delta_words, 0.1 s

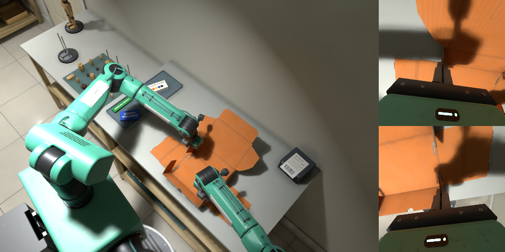R 81 1307 498, 4 100 2, 71 -2 -70, 2. L 25 1316 759, 12 99 12, 71 0 -70, 2. Base. Camera 1380, 0 83 55, 100 0 0

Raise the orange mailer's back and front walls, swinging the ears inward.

R right 10 down 3 away 11 tipnear 6 cw 1 tipleft 7 close 2 L left 9 down 5 near 9 tipaway 6 cw 1 tipright 6 close 2 B500500500
